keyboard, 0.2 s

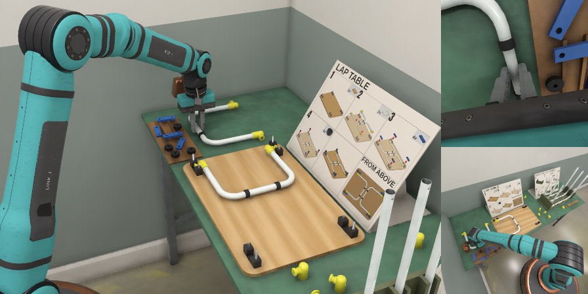R -84 829 1418, 0 100 0, -94 0 -35, 15. Camera 1546, -1 54 84, 100 1 0

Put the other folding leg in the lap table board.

> d1 r11 x15
